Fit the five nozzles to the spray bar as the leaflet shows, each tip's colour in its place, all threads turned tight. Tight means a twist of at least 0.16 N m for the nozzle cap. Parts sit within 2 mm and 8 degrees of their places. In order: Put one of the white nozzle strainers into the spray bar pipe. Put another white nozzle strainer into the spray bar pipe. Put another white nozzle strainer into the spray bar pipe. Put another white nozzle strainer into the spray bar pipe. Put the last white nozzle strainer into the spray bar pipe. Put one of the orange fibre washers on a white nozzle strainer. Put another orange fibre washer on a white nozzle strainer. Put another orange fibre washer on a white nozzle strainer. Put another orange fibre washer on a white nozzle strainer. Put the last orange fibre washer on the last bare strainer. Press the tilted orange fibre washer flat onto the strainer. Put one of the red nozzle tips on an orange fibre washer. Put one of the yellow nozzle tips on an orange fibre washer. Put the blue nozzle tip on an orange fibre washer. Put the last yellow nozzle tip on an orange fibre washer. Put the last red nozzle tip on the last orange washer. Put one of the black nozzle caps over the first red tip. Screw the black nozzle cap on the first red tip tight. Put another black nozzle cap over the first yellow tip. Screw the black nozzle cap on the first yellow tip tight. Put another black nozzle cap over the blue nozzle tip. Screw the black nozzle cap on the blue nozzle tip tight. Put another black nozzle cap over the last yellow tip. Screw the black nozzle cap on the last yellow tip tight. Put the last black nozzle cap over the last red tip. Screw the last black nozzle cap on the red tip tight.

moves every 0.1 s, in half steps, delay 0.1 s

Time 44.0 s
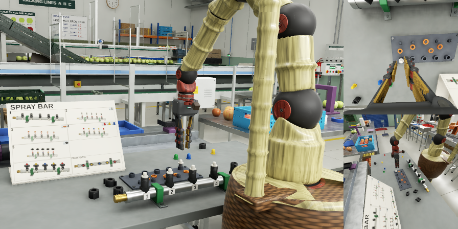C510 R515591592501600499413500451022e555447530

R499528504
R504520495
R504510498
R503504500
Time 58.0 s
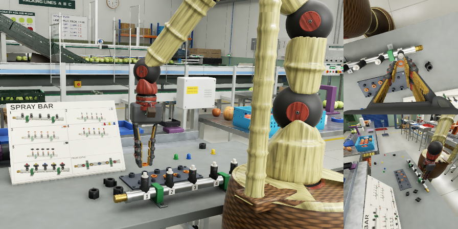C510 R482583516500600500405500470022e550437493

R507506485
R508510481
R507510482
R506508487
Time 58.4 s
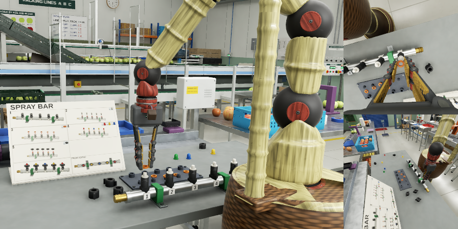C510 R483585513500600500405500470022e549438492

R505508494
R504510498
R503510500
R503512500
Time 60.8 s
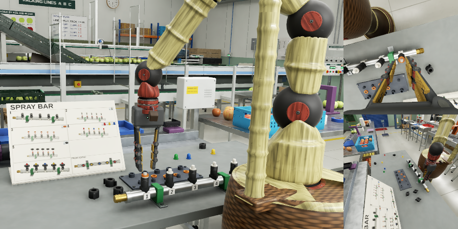C510 R484582516500600500406500467031e551437493

R512492600500480500500
R513512611500478500500
R513520611501478498500
R513528608503478500500
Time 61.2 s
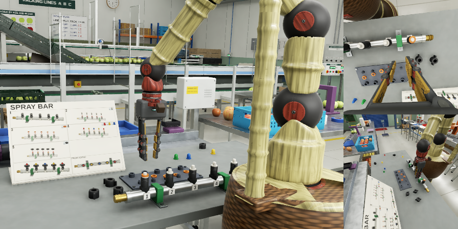C510 R486584539500600499412499453031e549439503

R512530605503476500500
R514538604503476500500
R513544598503478500500
R511552578503482500500
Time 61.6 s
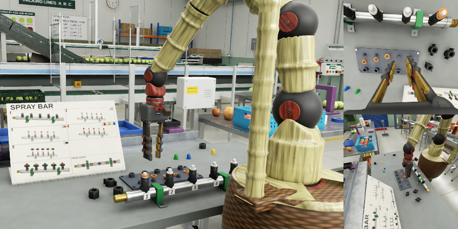C510 R488592561500600499421499439031e543446517

R509552556503486500500
R506546528
R505534507
R503522497
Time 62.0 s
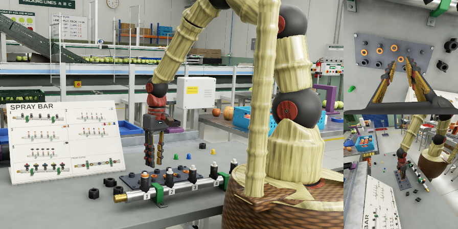C510 R488602569500600499425500434031e539453524

R503512497
R503504500502500501500
R503500500
hold
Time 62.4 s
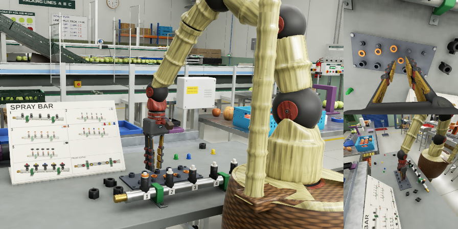C510 R488604569500600500425500434031e538454524

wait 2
R503508500
R503520500
R503532500
R501534498
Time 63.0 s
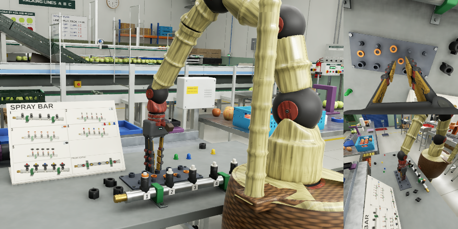C510 R488607569500600500425500434031e536456526

R501522498
R503508500
R503500500
hold
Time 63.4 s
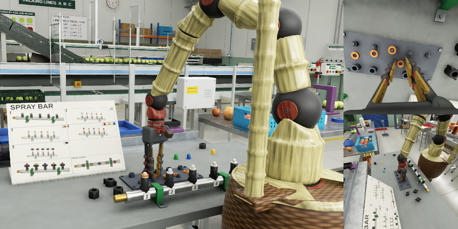C510 R488612568500600500425500434031e535458527

hold
R503500500500500500490
R503500500500500500490
R503500500500500500490
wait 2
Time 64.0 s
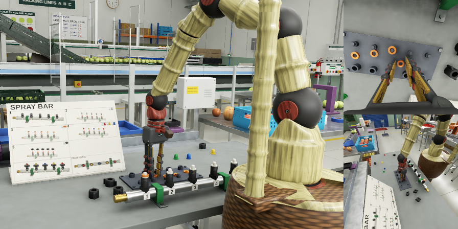C510 R488612569500600500425500434028e535458527

R504500498500500500490
hold
R503500497500500500495
hold
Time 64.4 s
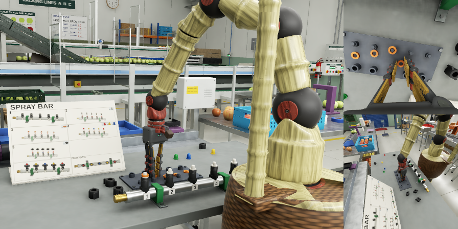C510 R488612569500600500425500434021e535458527

hold
R503480500
R504460495
R505442484
R513438465
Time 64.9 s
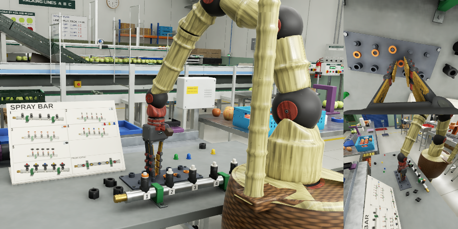C510 R488607568500600500425500434021e538454524

R519436445
R522438428
R523440421
R524442419
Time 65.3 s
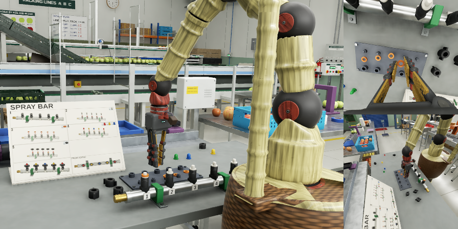C510 R492594555499600501425500434021e547443512

R524446419
R526448418
R526452418
R523458424
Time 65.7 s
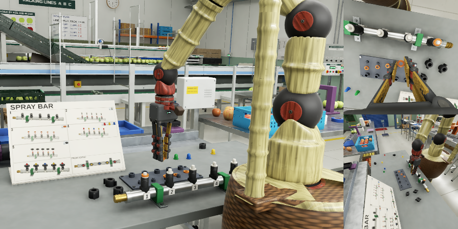C510 R497583538500600501425500434021e558436499

R519472438
R514490457
R508508478
R502516494
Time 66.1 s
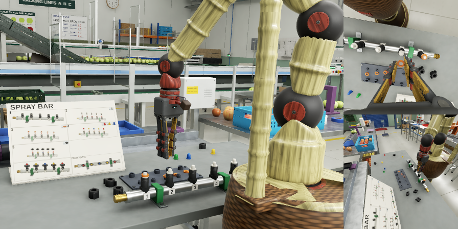C510 R500579527500600501425500434021e562434494

R501514498
R503508500
R504502498
hold
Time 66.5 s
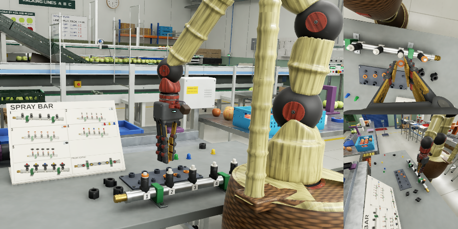C510 R500583526500600500425500434021e561434495

hold
hold
hold
R508502494
R513506487
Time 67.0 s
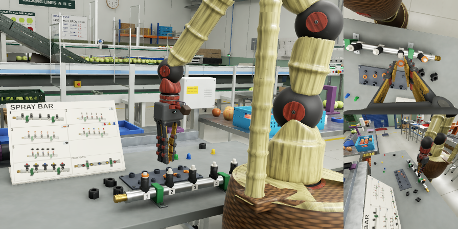C510 R500583526500600500425500434021e561434494

R518508484
R518510484
R512510489
R507508495
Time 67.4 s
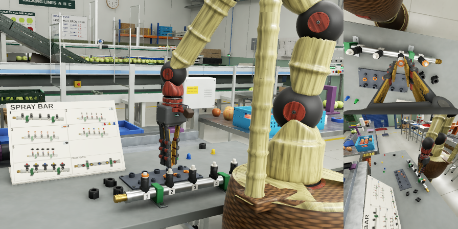C510 R503585523500600500425500434021e561435494

R504508498
R503510500
R503512500
R503512500
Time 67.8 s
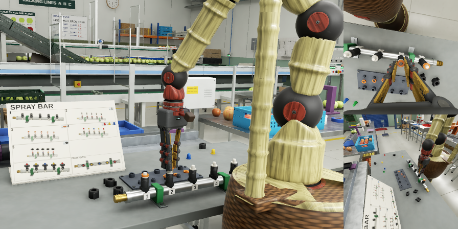C510 R503588523500600500425500434021e559436495

R504510498
R504506498
hold
R503498500
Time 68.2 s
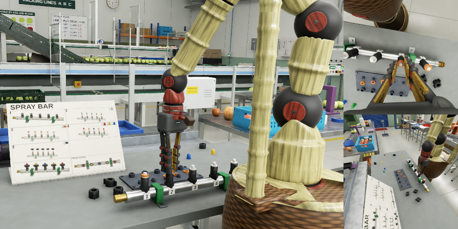C510 R503590523500600500425500434021e558436495

hold
hold
R503498500500500500510
hold
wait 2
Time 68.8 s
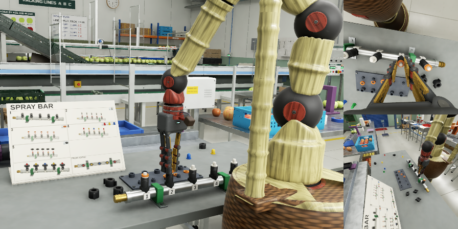C510 R503590523500600500425500434023e558437495

hold
hold
hold
hold
R501480498
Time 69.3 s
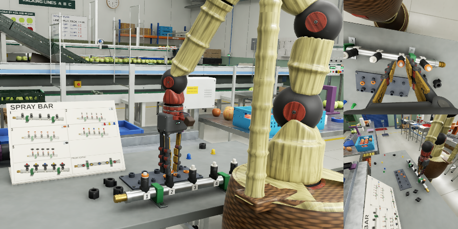C510 R503590523500600500425500434032e558437496

R502462501
R502452520
R502456545
R497472577
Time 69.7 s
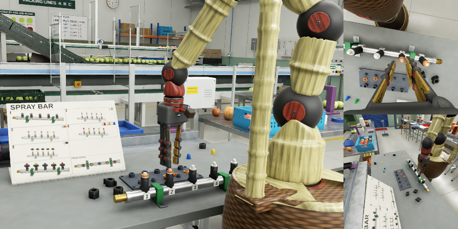C510 R503582527500600500425500434032e563434494

R493490597
R493508607
R494520606
R497536598
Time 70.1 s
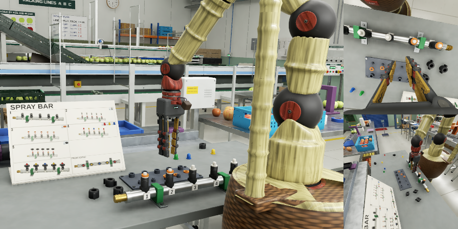C510 R501583549500600499425499434032e556437506

R498550588
R499562561
R501564534
R501552511
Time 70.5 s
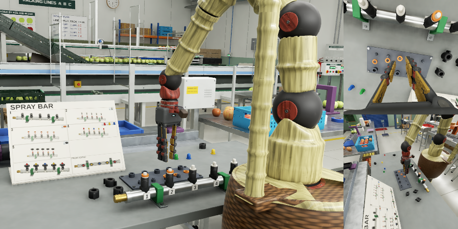C510 R500596563500600499425499434032e548446518

R503536500
R504522495
R504512498
R503504500
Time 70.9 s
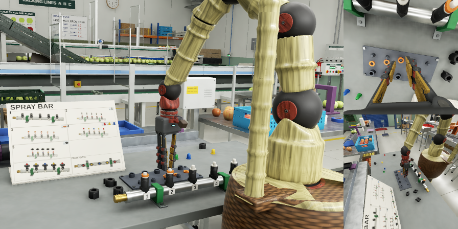C510 R500602564500600500425500434032e545449521

hold
R501498498
hold
hold
hold
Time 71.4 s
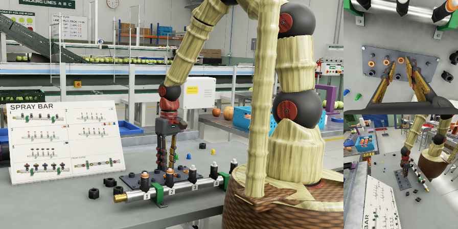C510 R500602564500600500425500434032e545449521

R501508498
R501520498
R501530498
R503532500
R504522498
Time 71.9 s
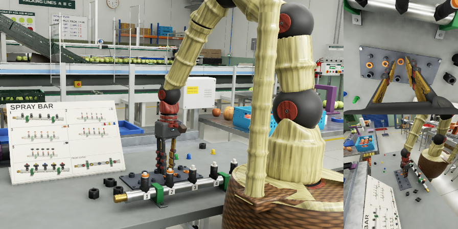C510 R500607563500600500425500434032e542452524

R503510500
hold
hold
R503496500500500500487
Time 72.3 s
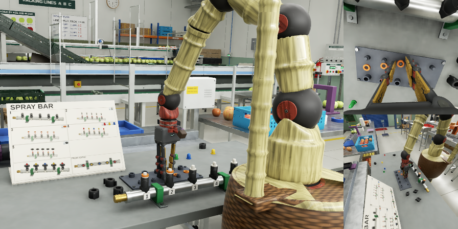C510 R500610564500600500425500434032e541453524

hold
hold
hold
hold
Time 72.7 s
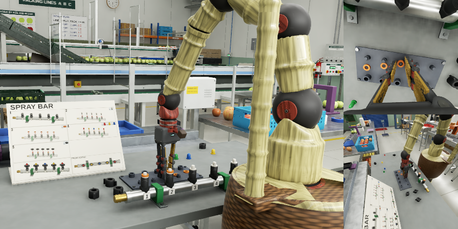C510 R500610564500600500425500434021e541453524

R503496497502500501495
hold
hold
hold
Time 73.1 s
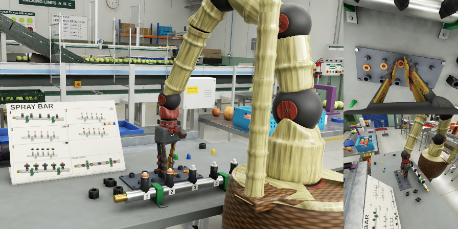C510 R500610563500600501425500434021e542453524

R503486500
R504472498
R510454490
R519442477
R533432460
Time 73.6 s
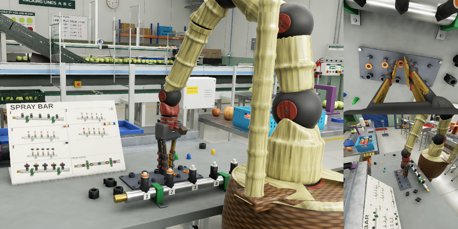C510 R501604562500600501425500434021e547448519

R543426447
R549424439
R550428435
R551434434
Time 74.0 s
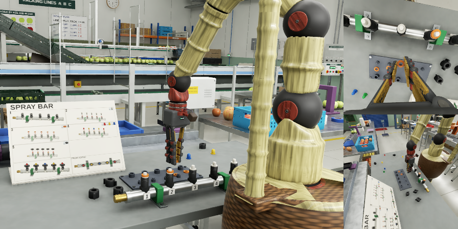C510 R510589551499600501425500434021e561437504

R548442438
R540462450
R531484466
R517504483
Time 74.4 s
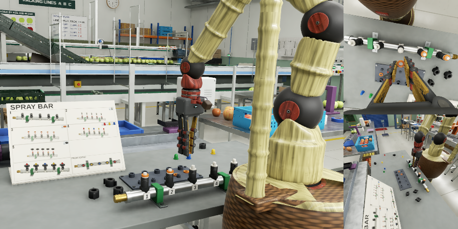C510 R519579539499600501425500434021e572432493

R505514494
R501514498
R503508500
R504502498
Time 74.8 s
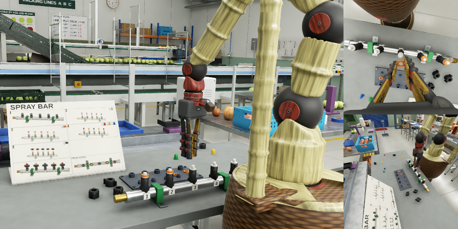C510 R519582538500600500425500434021e570432494

hold
hold
hold
R503498500
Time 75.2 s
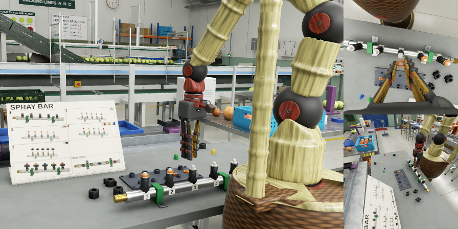C510 R520582537500600501425500434021e570432494

hold
hold
hold
R508502494
R513506487
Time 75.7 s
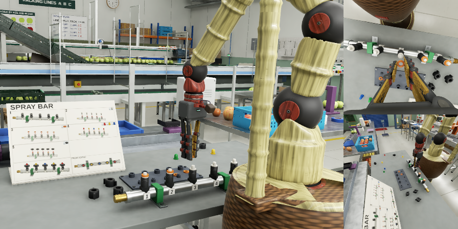C510 R520582537500600501425500434021e571433494

R517510483
R517512485
R513512490
R507510495
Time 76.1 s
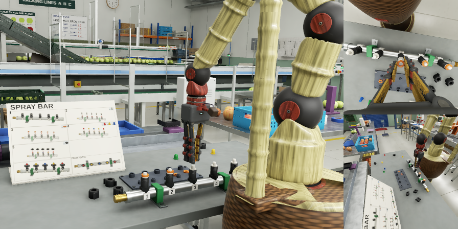C510 R523585534500600501425500434021e571433494

R504510498
R504512498
R504512498
R501512498
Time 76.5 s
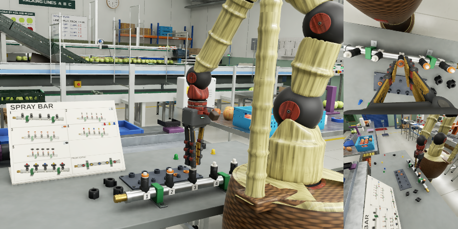C510 R523588534500600500425500434021e569434496

R503510500
R503510500
R503506500
hold
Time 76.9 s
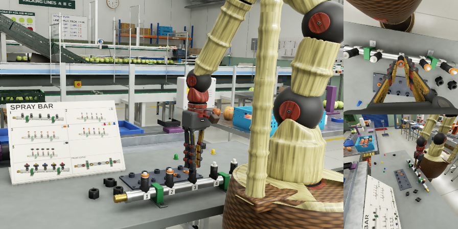C510 R523590534500600501425500434021e568435497

hold
R504500498
R504500498498500499510
hold
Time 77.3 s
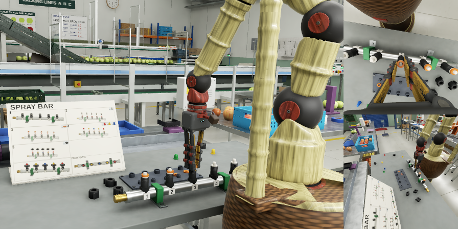C510 R523590534500600500425500434021e567435497

hold
hold
hold
hold
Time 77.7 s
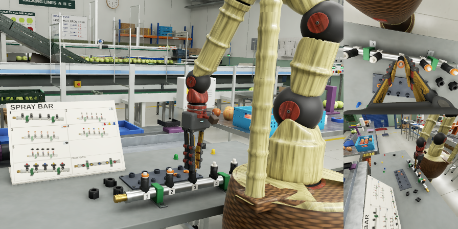C510 R523591534500600500425500434031e567435497

hold
hold
R503480500
R502462501
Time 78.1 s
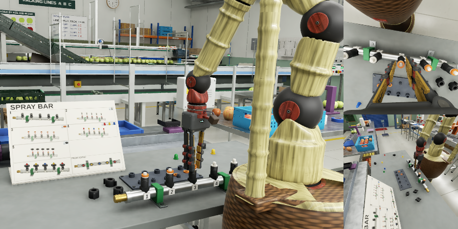C510 R523590534500600500425500434031e568434496

R497450516502502501500
R490454538500506500500
R477476569500510500500
R471502593500514500500
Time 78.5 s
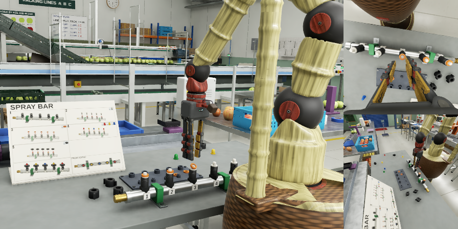C510 R520581542500600500422500437031e570433497

R466524602500514500500
R466534602500514500500
R470544597502514501500
R474550589502514501500
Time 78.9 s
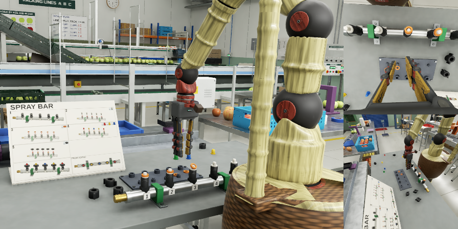C510 R513588564500600499416499446031e558440514

R480556569503510500500
R488556547504508501500
R495548522
R501536506
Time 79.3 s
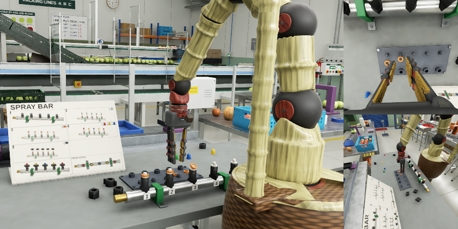C510 R509600575500600499413500451031e550448525

R503522497
R503512497
R503504500
hold
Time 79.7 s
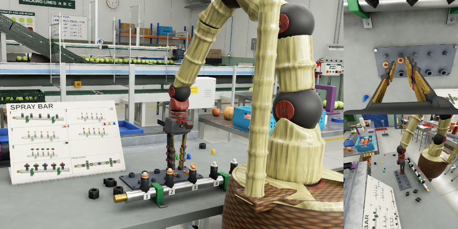C510 R509604575500600500413500451031e549450527

hold
hold
R504508498
R503520500
R503532500
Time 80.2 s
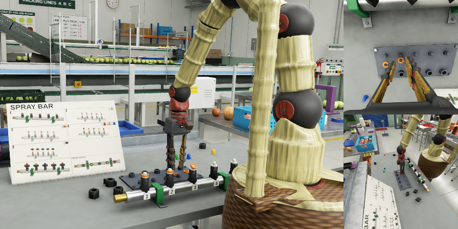C510 R509606575500600500413500451031e548452528

R503534500
R504524498
R503508500
hold
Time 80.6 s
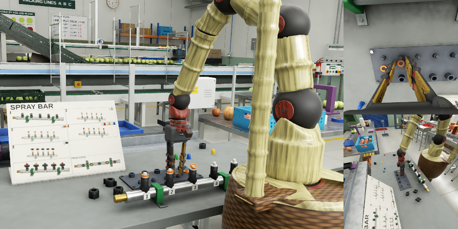C510 R509612575500600500413500451031e546455531

hold
R501500498500500500490
R501500498500500500490
R501500498500500500490
hold
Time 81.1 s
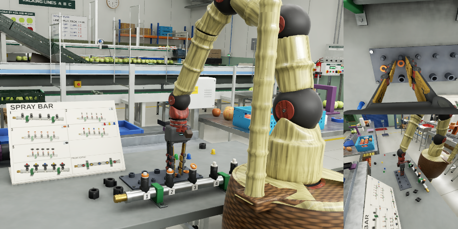C510 R509612575500600500413500451031e546455531

R504500498500500500489
hold
hold
R504498498500500500494
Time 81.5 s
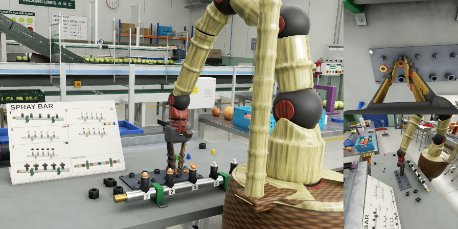C510 R509612575500600500413500451022e546455531

hold
hold
hold
hold
R503480500
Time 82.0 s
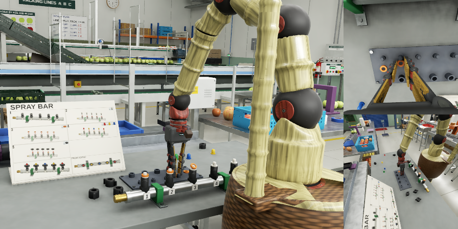C510 R509612575500600500413500451021e546455531

R505458497
R519438487
R536430472
R554426456
